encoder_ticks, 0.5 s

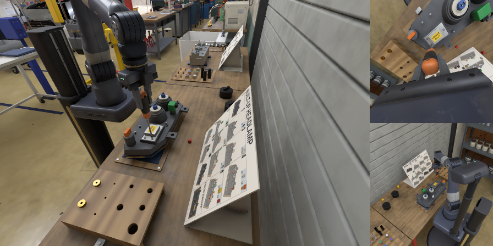R joints 37 22 85 0 73 167, 396 -254 1114, 0 0 -100, 41 91 0, 32. Torso joints 561. Base. Camera 649 -701 1417, -20 76 -63, 97 23 -3
2470,2297,3018,2048,2876,3951,32,561,0,0,2048

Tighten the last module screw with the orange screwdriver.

2473,2297,3010,2048,2884,3320,0,561,0,0,2048
